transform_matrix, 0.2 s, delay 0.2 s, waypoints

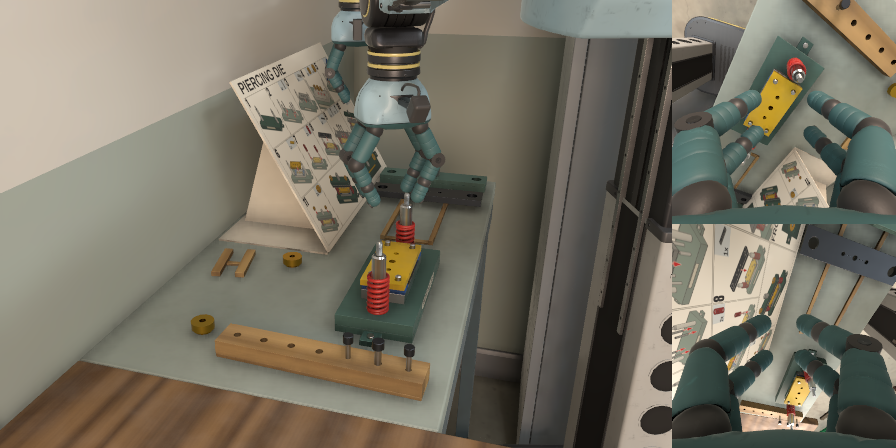R 362 -174 1041, 0 1 -100, -100 -1 0, 20, tips 18 -18 131, 19 18 131, -19 18 131, -19 -19 131. L 325 178 1000, -1 3 -100, 96 26 0, 38, tips 19 27 131, 19 -27 131, -19 -27 131, -19 27 131. Base. Camera 378 907 1273, 2 -92 -40, -100 -2 -1
right matrix: 0.012 -1.000 0.000 0.362 -1.000 -0.012 0.007 -0.174 -0.007 0.000 -1.000 1.041; gripper: 0.020; thumb: 0.018 -0.018 0.131; index: 0.019 0.018 0.131; middle: -0.019 0.018 0.131; ring: -0.019 -0.019 0.131
left matrix: -0.265 0.964 -0.005 0.325 0.964 0.265 0.031 0.178 0.031 0.003 -1.000 1.000; gripper: 0.038; thumb: 0.019 0.027 0.131; index: 0.019 -0.027 0.131; middle: -0.019 -0.027 0.131; ring: -0.019 0.027 0.131
base: 0.000 0.000 0.000

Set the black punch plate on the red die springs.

right matrix: 0.004 -1.000 -0.002 0.360 -1.000 -0.004 -0.005 -0.170 0.005 0.002 -1.000 1.043; gripper: 0.021; index: 0.019 0.019 0.131; ring: -0.019 -0.018 0.131
left matrix: -0.265 0.964 -0.004 0.323 0.964 0.265 0.027 0.183 0.027 0.004 -1.000 1.000; gripper: 0.039; ring: -0.019 0.028 0.131
base: 0.000 0.002 -0.003
